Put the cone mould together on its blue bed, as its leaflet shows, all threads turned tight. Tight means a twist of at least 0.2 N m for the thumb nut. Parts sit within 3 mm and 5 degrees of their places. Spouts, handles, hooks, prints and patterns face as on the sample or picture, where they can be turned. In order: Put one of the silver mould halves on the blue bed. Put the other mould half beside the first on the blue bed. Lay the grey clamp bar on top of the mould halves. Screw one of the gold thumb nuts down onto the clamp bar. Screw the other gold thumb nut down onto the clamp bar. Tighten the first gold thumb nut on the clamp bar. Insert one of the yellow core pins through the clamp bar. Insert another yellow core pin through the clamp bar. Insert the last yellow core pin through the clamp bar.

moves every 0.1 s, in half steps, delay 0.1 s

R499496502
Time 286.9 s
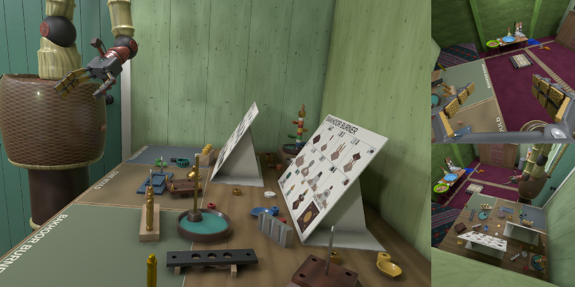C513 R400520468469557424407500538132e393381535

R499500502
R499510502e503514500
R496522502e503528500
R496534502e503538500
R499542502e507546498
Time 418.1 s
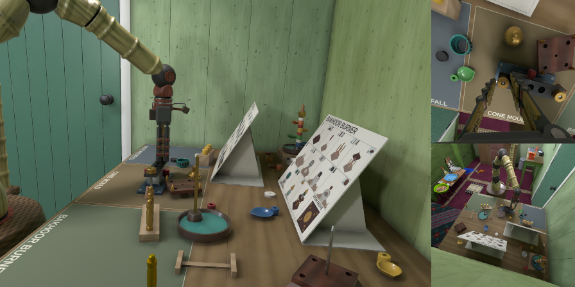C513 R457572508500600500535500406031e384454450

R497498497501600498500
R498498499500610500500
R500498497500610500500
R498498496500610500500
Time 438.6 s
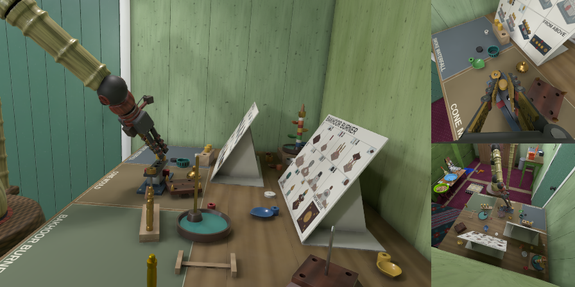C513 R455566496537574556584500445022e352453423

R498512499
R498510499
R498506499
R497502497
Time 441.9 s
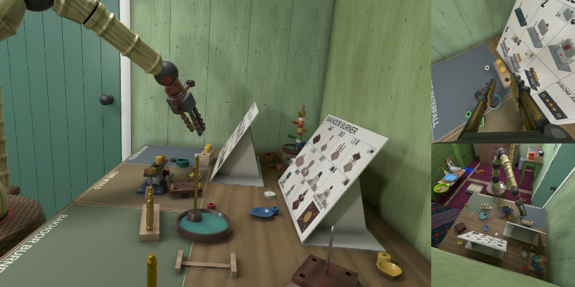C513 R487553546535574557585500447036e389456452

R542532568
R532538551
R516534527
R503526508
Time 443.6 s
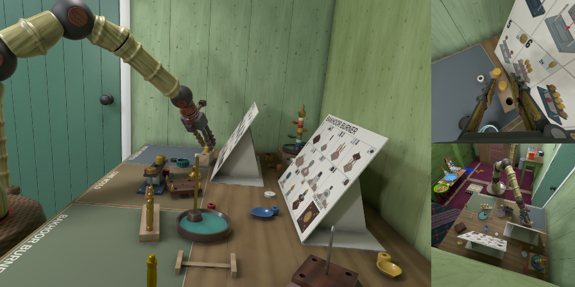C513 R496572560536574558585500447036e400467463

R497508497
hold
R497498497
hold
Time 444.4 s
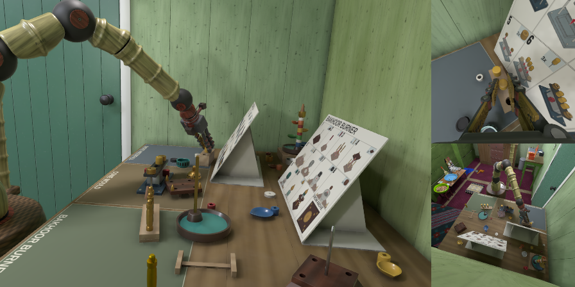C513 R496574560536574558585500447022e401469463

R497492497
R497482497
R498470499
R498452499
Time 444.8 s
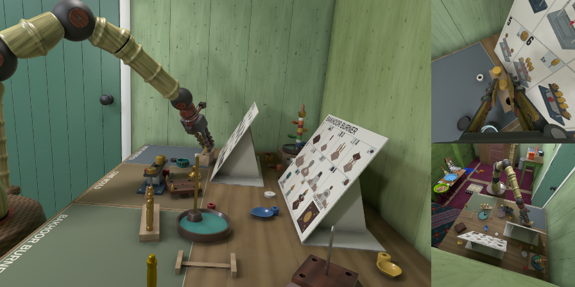C513 R496573560536574557585500447022e401468463

R497436495
R488424480500498500500
R477422459500496500500
R465428436500494500500
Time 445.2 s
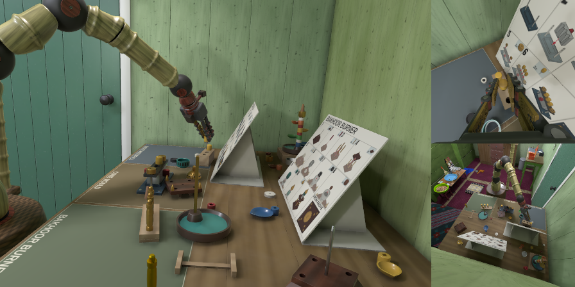C513 R494560557535574558585500448022e397463460

R455438420500492500500
R447450411499490502500
R447462405499490502500
R447470405499490502500
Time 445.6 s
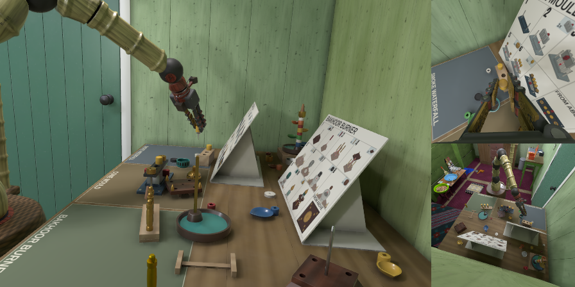C513 R484547538532573560589500454022e382452444

R445476404499490502500
R444482402499490502500
R444488400499490502500
R444496400499490502500
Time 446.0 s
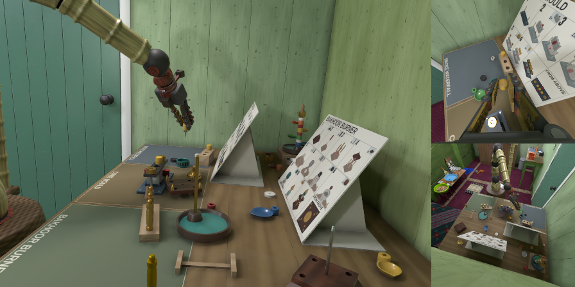C513 R472544518527573562592500460022e369448432

R445502401499490502500
R444514402499490502500
R446524406500490500500
R451542416500492500500
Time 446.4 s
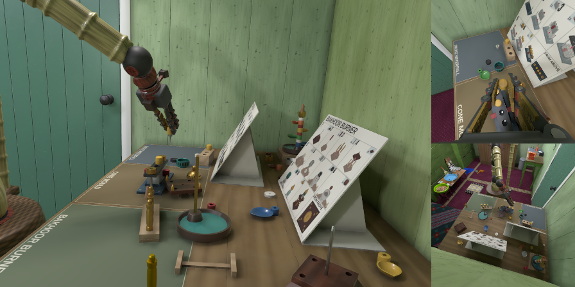C513 R462545500523573564594500465022e360447425

R462554431499492502500
R477556456
R488546480
R495528493
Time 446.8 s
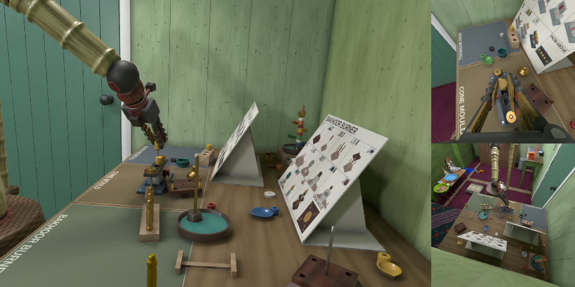C513 R456556488520573565595501470022e356448423

R495510496
R497500497
hold
hold
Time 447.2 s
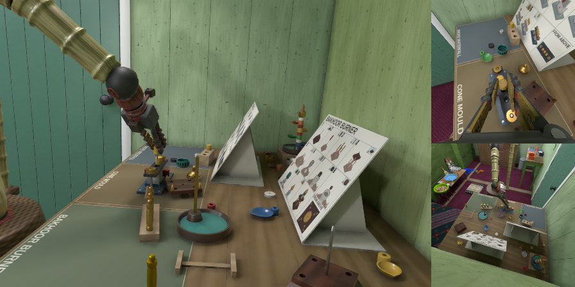C513 R456559487520574565595500470022e358449423

hold
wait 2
R497500497
R497506497501500498500
R497514497
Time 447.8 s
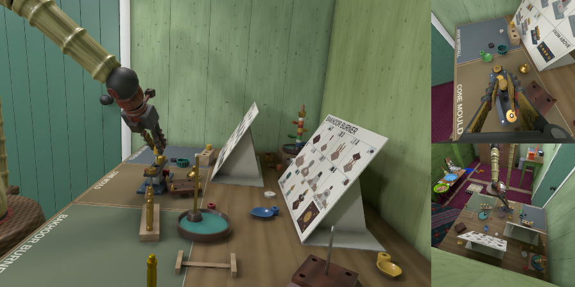C513 R456560487520574565595500470022e358449423

R496522499501500498500
R496526499501502498500
R497524497
R497520497
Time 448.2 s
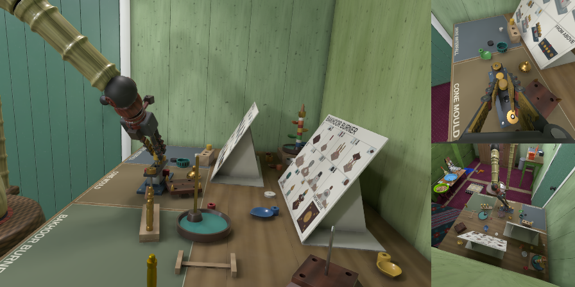C513 R455565487522573565595500469022e360451424

R498516499
R498512499
R497510497
R497506497
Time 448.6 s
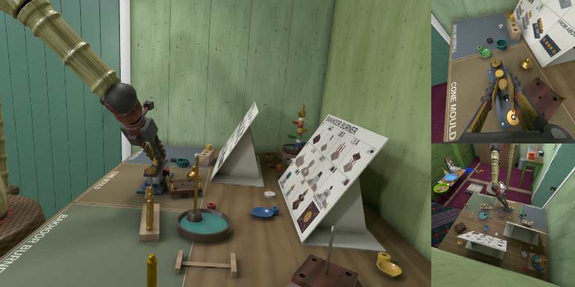C513 R455569487522573565595500469022e362452424

R498502499
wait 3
R497496497500500500510
R497496497500500500509
hold
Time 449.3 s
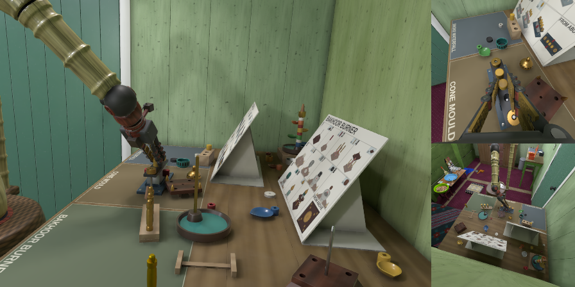C513 R455570487522573565595500469022e363452425

hold
hold
hold
hold
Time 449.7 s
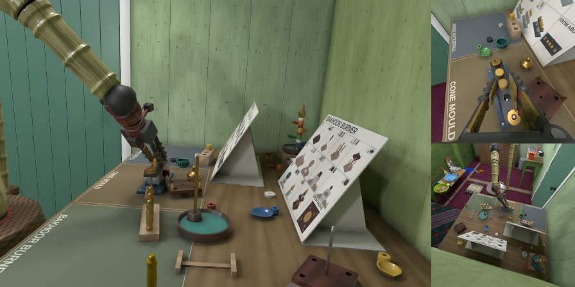C513 R455570487522573565595500469031e363452425

hold
R498496499
R498490499
R498476499
R499460502
R507444516e483494499
R519434537500502500505
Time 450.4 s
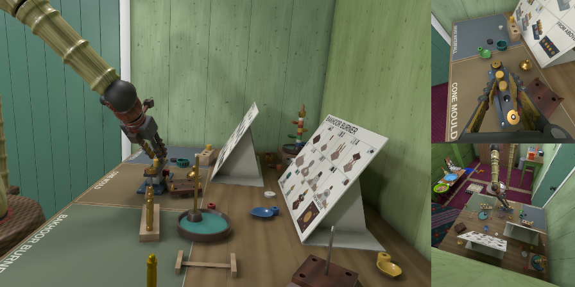C513 R455564488522573565595500469031e359450424

R533440563500506500500
R542452580500508500500
R546466591500508500500
R549472594501508498500
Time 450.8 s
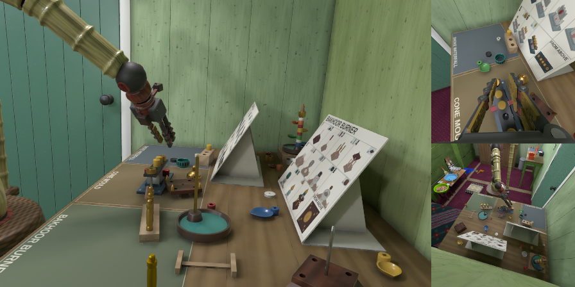C513 R462554500524573564594500465031e361449426

R547480596503508500500
R546486594503508500500
R547490596501508498500
R547492596501508498500
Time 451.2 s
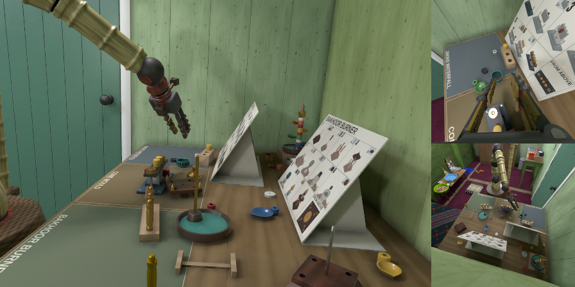C513 R472550520527573562592500460036e372449434

R549498597501508498500
R550502595501510498500
R549506594503510497500
R546510594504508498500
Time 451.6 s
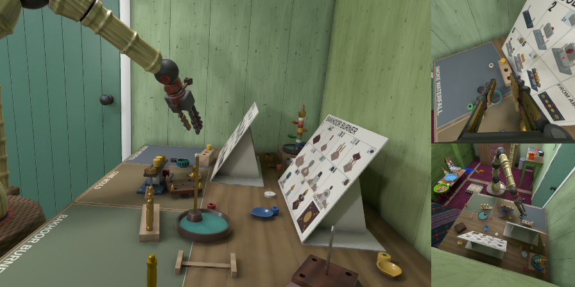C513 R483550541531574560589500455036e384453446

R547518593503508500500
R545528589501508498500
R539538575503506497500
R527542557503506497500
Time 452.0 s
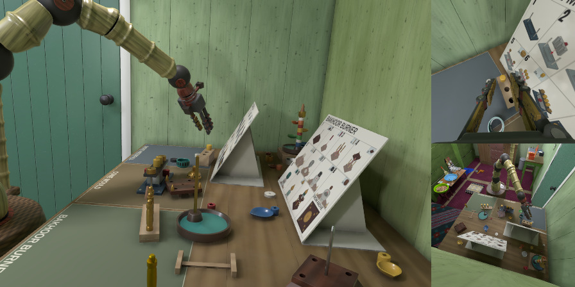C513 R494556564535573558586500449036e398463463

R518536531
R507528511
R501516498
R497506497
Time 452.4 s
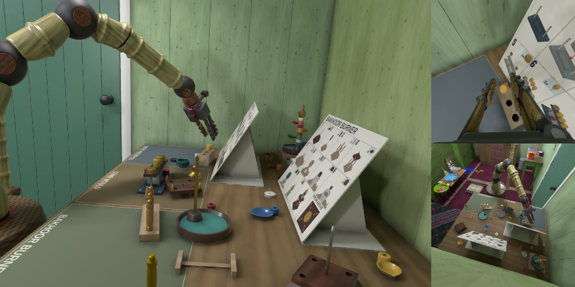C513 R498564570537573558585500447036e401467467

hold
hold
hold
hold
hold
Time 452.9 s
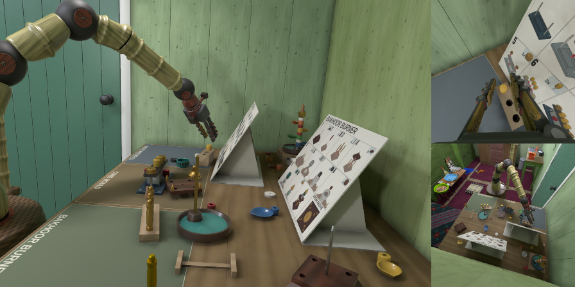C513 R498564570537572558585500447036e401467467

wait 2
R498500496
R498508496
R498522496500500503500
R498532499
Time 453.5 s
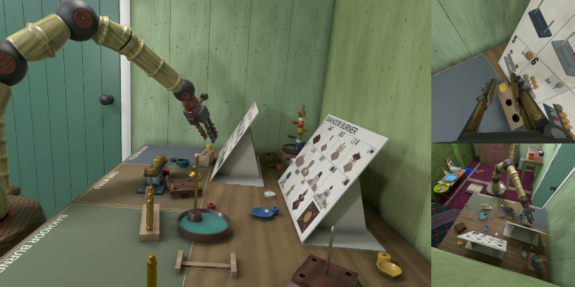C513 R498567570536573558585500447036e402469468

R498534499
R498528499501500498476
R497516497
R497506497
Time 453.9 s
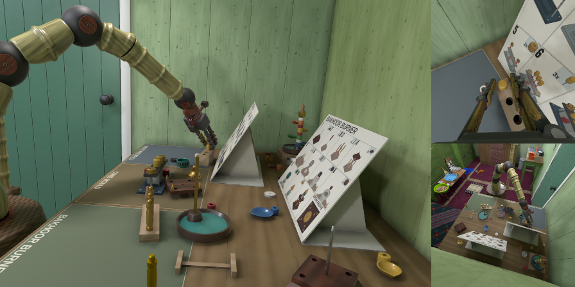C513 R498574570536573558585500447036e404471469

hold
hold
hold
hold
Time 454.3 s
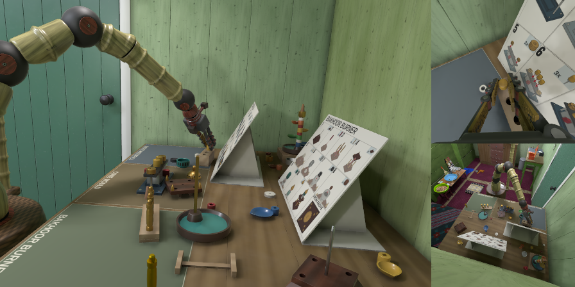C513 R498574570536573559585500447023e404472469

R497492497
R497482497
R498470499
R498454499
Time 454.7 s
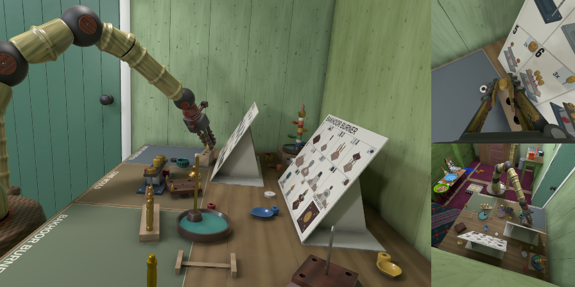C513 R498572570536572559585500447022e403471469

R497442495
R490430481499498502500
R481426463499496502500
R472428440500492500500
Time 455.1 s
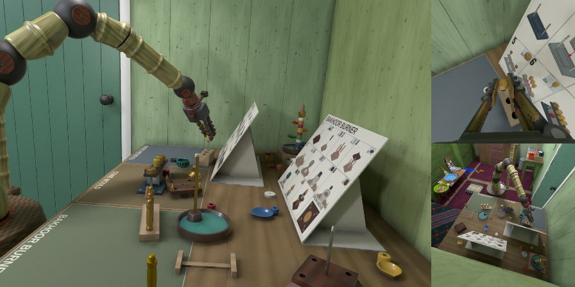C513 R497561568535573559585501448022e400466466

R464438422499490502500
R459450412499488502500
R457460408497486500500
R454468406499486502500
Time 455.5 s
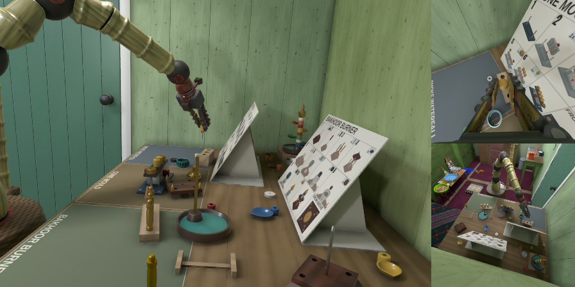C513 R488548549530573561590500456022e389455450

R455472404499488502500
R454478403499488502500
R454480403499486502500
R452486402499486502500
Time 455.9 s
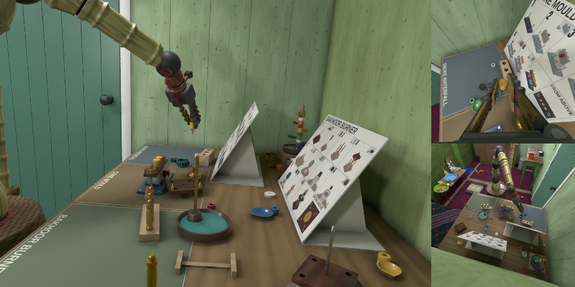C513 R480544532525573563593500463022e381450441

R454490400499486502500
R454494400499488502500
R454498400499488502500
R452504402499486502500
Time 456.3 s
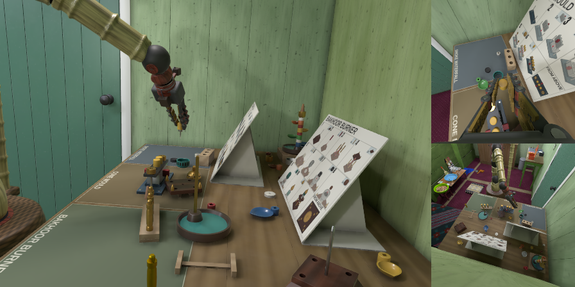C513 R469542509519573566596500472022e368446429

R452512402500486500500
R454522403500486500500
R456530407500488500500
R462544418499488502500
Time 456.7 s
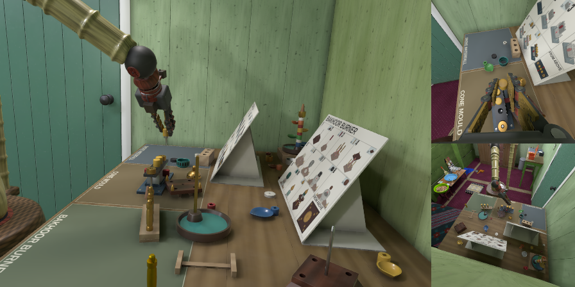C513 R461545491513573567598500480022e362446425

R469556434499490502500
R483554459
R490544481500498500500
R495524493
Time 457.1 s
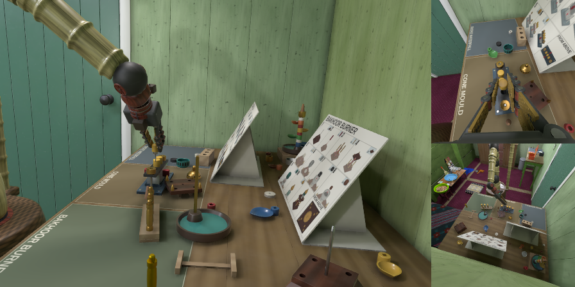C513 R456556479509573568599501486022e363447423

R495510496
hold
hold
hold
hold
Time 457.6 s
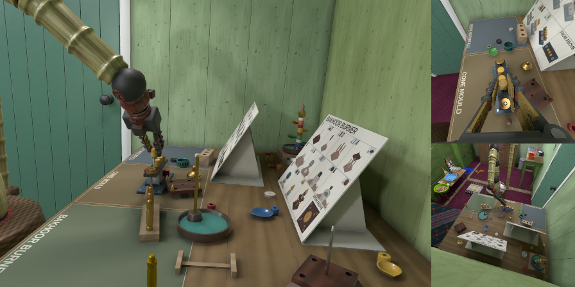C513 R455559479509573568599500486022e364448423

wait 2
R498500499
R498506499
R498516499
R497522497
